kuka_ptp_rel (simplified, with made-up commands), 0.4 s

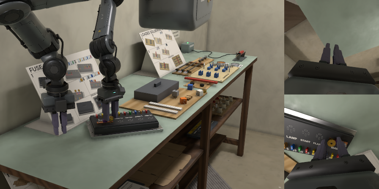R joints 79 10 -133 108 -48 -24 -151, 281 -74 74, 1 0 -100, 43 90 1, 33. L joints 83 54 -123 124 -58 -25 -71, 301 260 152, 0 0 -100, -71 -71 0, 14. Torso joints 632. Base. Camera -324 1191 649, 33 -89 -33, -94 -35 1

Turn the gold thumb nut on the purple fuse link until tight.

R: PTP_REL {A1 -0.42, A2 0.38, A3 0.58, A4 -0.08, A5 -0.58, A6 -0.29, A7 2.62}
R: GRIP(0.3)
